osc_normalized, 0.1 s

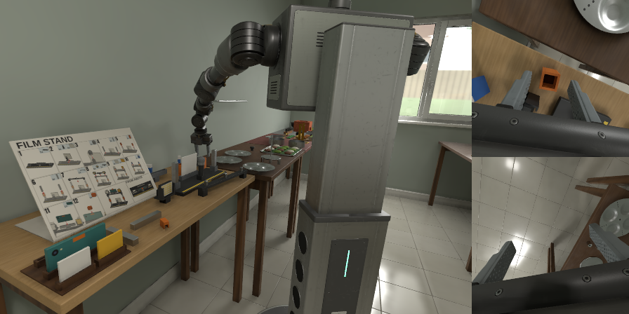R 544 -250 369, 0 0 -100, 0 100 0, 110. L 711 379 82, 26 -10 -96, -37 -93 0, 55. Camera -753 397 417, 96 -14 -23, -13 -99 4

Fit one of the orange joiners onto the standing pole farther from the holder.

[0.000, 0.000, 0.000, 0.000, 0.000, 0.000, -1.00, 0.001, -0.002, -0.032, 0.000, 0.000, 0.000, 0.00]
